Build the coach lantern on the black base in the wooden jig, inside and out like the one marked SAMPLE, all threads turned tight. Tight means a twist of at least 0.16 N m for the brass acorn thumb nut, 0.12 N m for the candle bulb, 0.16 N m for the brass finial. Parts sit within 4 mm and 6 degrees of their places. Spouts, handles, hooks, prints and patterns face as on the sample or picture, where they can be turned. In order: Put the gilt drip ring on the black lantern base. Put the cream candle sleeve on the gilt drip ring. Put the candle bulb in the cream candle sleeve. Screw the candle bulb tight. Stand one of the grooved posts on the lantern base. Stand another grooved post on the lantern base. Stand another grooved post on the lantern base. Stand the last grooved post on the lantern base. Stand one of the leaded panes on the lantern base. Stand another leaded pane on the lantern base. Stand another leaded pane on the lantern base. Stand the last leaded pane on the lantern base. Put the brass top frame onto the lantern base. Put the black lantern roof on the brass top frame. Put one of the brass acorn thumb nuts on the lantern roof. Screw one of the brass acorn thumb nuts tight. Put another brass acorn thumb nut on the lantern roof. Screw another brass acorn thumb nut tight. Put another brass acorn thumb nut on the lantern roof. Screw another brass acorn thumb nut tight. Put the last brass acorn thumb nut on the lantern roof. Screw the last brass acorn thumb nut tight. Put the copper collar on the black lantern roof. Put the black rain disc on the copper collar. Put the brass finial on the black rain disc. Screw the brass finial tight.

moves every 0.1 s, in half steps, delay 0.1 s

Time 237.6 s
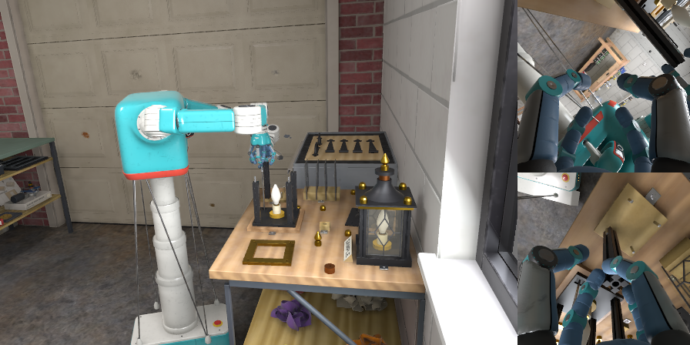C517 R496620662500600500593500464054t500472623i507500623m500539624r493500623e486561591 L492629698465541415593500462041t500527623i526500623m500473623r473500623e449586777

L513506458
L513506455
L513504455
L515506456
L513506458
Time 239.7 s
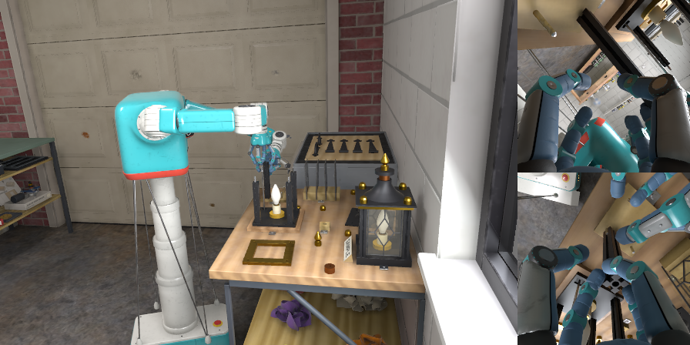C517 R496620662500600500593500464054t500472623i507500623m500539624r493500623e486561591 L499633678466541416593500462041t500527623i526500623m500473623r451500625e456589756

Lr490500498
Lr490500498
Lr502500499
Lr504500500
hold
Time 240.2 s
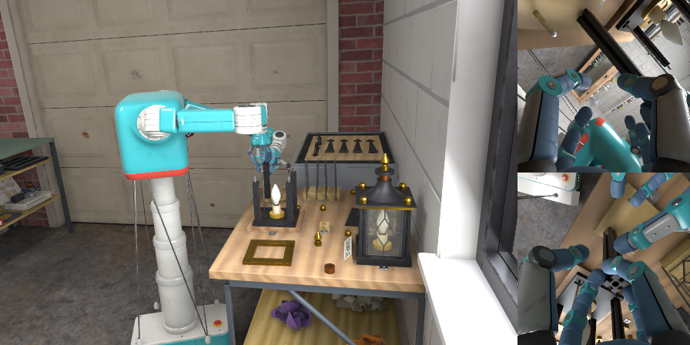C517 R496620662500600500593500464054t500472623i507500623m500539624r493500623e486561591 L499633678466541416593500462041t500527623i526500623m500473623r438500623e456589756

hold
hold
Lr501500500
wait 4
L499506496496500501500e502516496
L498516491492500503500e499528483
L499522488486500505500e496534468
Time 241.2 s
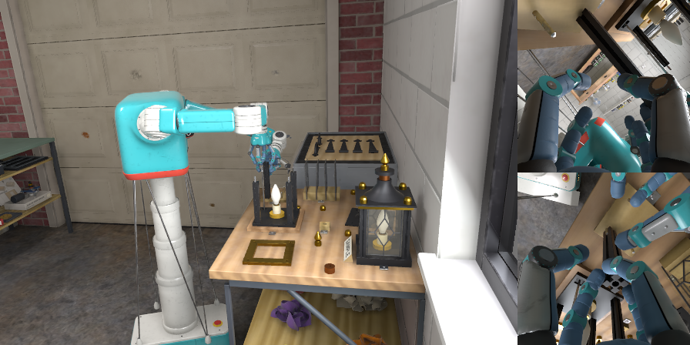C517 R496620663500600500593500464054t500472623i507500623m500539624r493500623e486561591 L499633678465540415593500462041t500527623i526500623m500473623r443500623e456590756

L500520487484500505500
L496524488485500507500
L496516488489500506500
L495510486
L495502484
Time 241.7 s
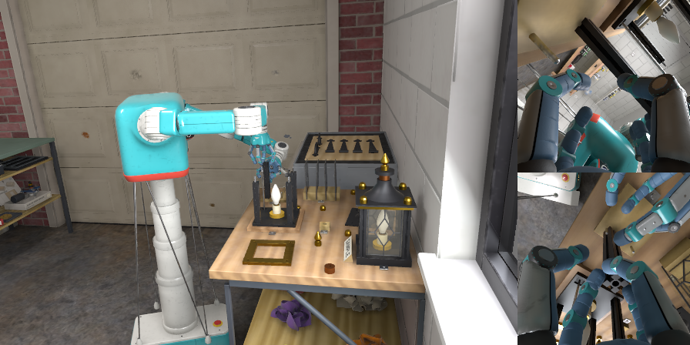C517 R496619662500600500593500464054t500472623i507500623m500539624r493500623e486562591 L499639675463527411593500462041t500527623i526500623m500473623r443500623e455597745

L494498482
L493496480
L493498480
L495498484
L497498490
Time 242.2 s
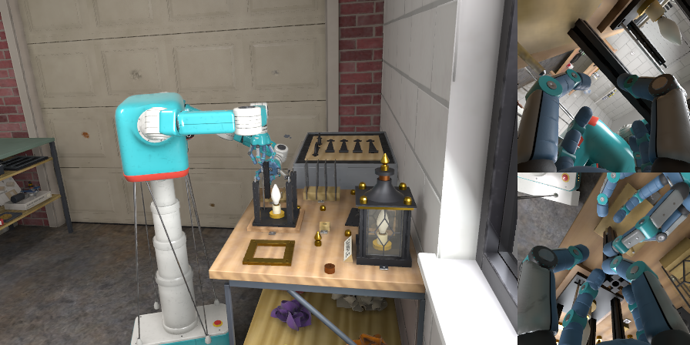C517 R496620662500600500593500464054t500472623i507500623m500539624r493500623e486562591 L498640670463527411593500462041t500527623i526500623m500473623r443500623e455598743

L498496497499500498500
hold
hold
hold
Le496508495
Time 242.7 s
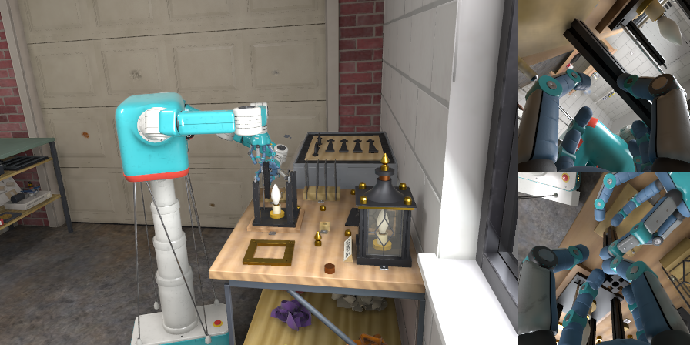C517 R496620662500600500593500464054t500472623i507500623m500539624r493500623e486562591 L498640669464527411593500462041t500527623i526500623m500473623r443500623e455598742

hold
Le492520493
hold
Le491520492
Le490516487
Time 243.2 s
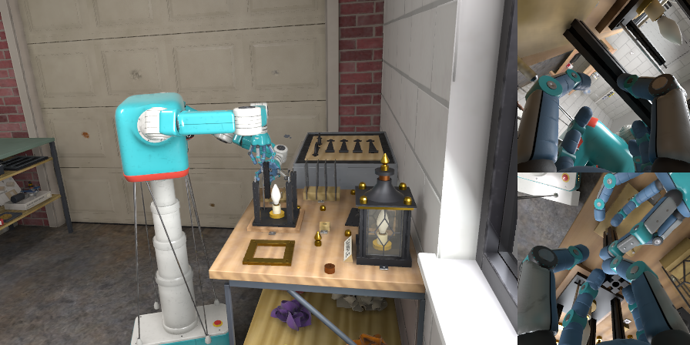C517 R496620662500600500593500464054t500472623i507500623m500539624r493500623e486562591 L498640669463526411593500462041t500527623i526500623m500473623r443500623e453601741

Le492518486
Le493514488
L499498498e492512486
Le493510485
R502498499 L500498497
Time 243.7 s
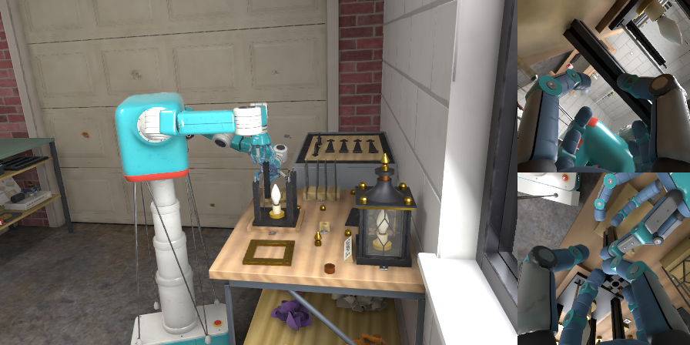C517 R496620662500600500593500464054t500472623i507500623m500539624r493500623e486562591 L498640669464527411593500462041t500527623i526500623m500473623r443500623e451605738

R508496497 L504496499
R511496494 L506494498
R512498493r501500500 L508496497
R517498492i499500500 L509496496
R520498490r502500499 L509496496
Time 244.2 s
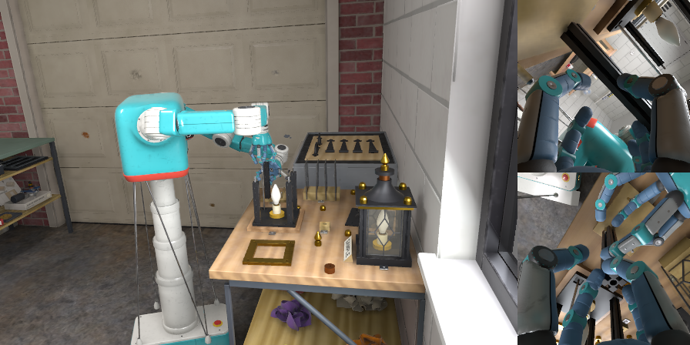C517 R497620662499600500593501464054t500472623i507500623m500539624r493500623e486562591 L499640668463527411592500462041t500527623i526500623m500473623r443500623e452602734

R526498488i498500500 L509496496
R530498487r503500499 L509496496
L509496496
Lr498500499
Lr496500499
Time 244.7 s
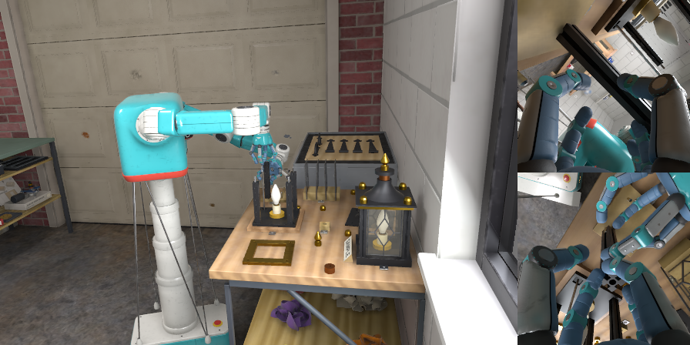C517 R498619662498600501594502465054t500472623i507500624m500539624r493500624e486562591 L500639668463527411592499462041t500527623i526500623m500473623r445500623e455596728

Lr494500499
Lr492500499
R529498485
Lr492500499
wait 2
R520498490 L504500502r494500499e489530528
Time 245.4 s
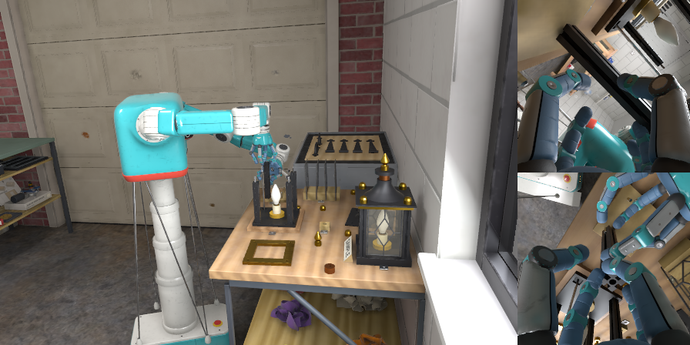C517 R498619662498600501594502465054t500472623i507500624m500539624r493500624e486562591 L500639668463527411592499461041t500527623i526500623m500473623r443500623e455596728

R508498494 L495500506r495500499e477558555
R499498498 L487502512r496500499e471558555
R491498502i500500499r500500499 L484502512
R491498502i500500498 L488500507
Rr499500499
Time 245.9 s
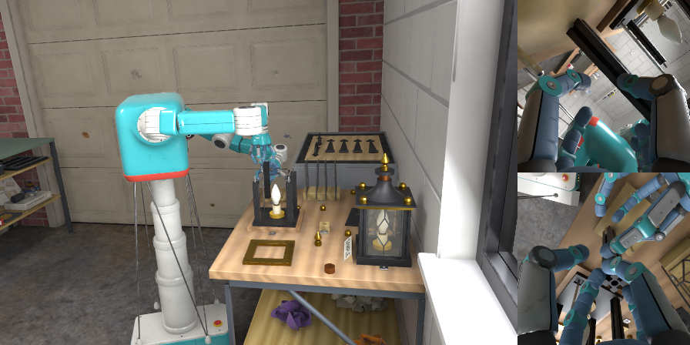C517 R497619662500600500593500464054t500472623i507500623m500539624r494500623e486562591 L498640670464527411593499462041t500527623i526500623m500473623r438500622e450606738

Ri500500499
Ri500500501 L497498500
Rr500500501
R497498502 L497496502 B500500498
R496498505 L498496504500498500500 B500500496
R498496507500498500500 L498498504 B500500492
R498496507 L496498505 B500500488
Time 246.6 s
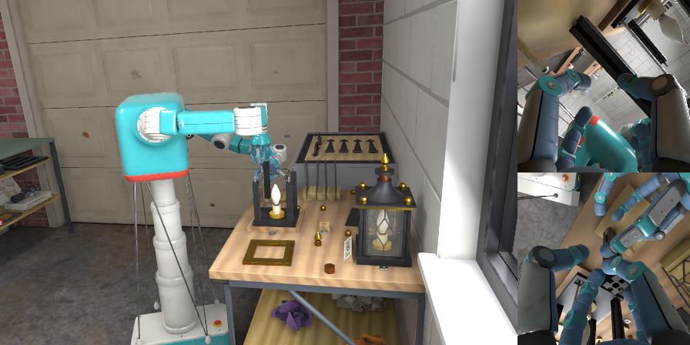C517 R496620663500600500593500463054t500472623i507500623m500539624r493500623e486562592 L497640671464527411593500462041t500527623i526500623m500473623r438500622e449608740

R498496507500498500500 L496496508502498499500 B500500485
R497498510500496500500 L497498512502496499500 B500499483
R500498516500494500500 L498498517500494500500 B500498482
R501496520502494499500 L498496520498494501500 B500498480
R501496523502494499500 L497496524500494500500 B500497478
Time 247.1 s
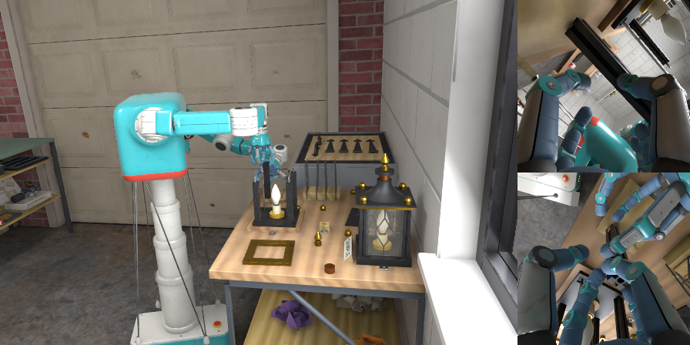C517 R496620661499600500592501462054t500472623i507500623m500539624r493500623e482562590 L497640669462527412592500460041t500527623i526500623m500473623r438500622e451611741

R500498524500494500500 L495496525500494500500 B500496478
R500498527500492500500 L496498525500492500500 B500495477
R501498527500492500500i500500499 L496498525500492500500 B500494477
R501496527500490500500 L494498525500492500500 B500493477
R501498527500490500500i499500499 L494498525500492500500 B500492477
